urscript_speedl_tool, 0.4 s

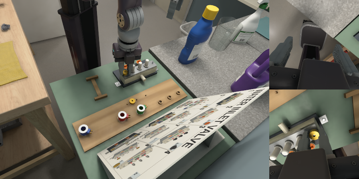R 13 463 446, 0 100 0, -96 0 -28, 23. L 227 350 749, 0 100 0, -49 0 -87, 94. Base. Camera 536, 9 79 60, 99 -11 0

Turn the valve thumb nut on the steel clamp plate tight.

speedl(in_tool([0.000, 0.001, 0.000, 0.01, 0.00, 2.16]), a=5) # right
rq_move(254) # right
speedl(in_tool([0.000, 0.000, 0.000, 0.00, 0.00, 0.00]), a=5) # left
rq_move(0) # left
set_base([0.000, 0.000, 0.000])
